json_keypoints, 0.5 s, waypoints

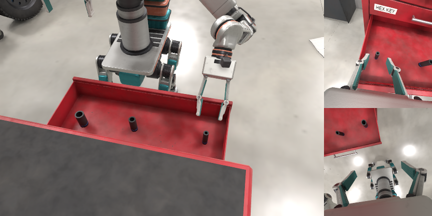R 495 -21 1052, 0 0 -100, 0 -100 0, 144. L 646 491 833, 69 -3 -72, -4 -100 1, 60. Camera 1174 497 1527, -58 -19 -79, -25 97 -5
{"right": {"points": [494.4, -20.5, 1171.9, 494.6, 61.3, 1051.8, 494.5, -102.6, 1051.9]}, "left": {"points": [562.9, 494.8, 919.8, 643.8, 450.8, 833.1, 647.3, 530.7, 832.7]}}

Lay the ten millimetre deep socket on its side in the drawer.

{"right": {"points": [494.7, -20.9, 1171.6, 494.6, 61.0, 1051.6, 494.5, -103.0, 1051.7]}, "left": {"points": [575.8, 489.2, 897.3, 659.0, 453.1, 810.7, 659.0, 525.6, 811.0]}}
